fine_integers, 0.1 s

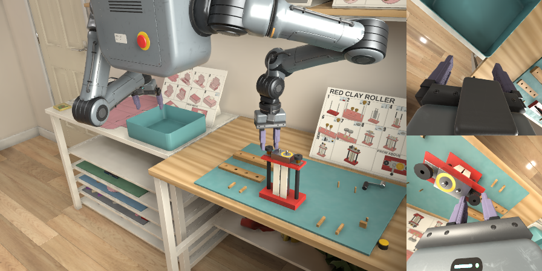R 252 -221 203, -1 0 -100, -69 72 1, 34. L 255 382 226, 23 12 -97, 49 -87 2, 94. Base. Camera -712 -811 783, 66 61 -43, 65 -76 -7
25162,-22140,20282,11676,-29043,-152,3427,25529,38221,22649,-29602,-7850,-4002,9400,0,0,0

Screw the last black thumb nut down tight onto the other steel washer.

25126,-22151,20275,18516,-25328,-88,3427,25519,38225,22646,-29602,-7854,-4001,9400,-2,14,-2
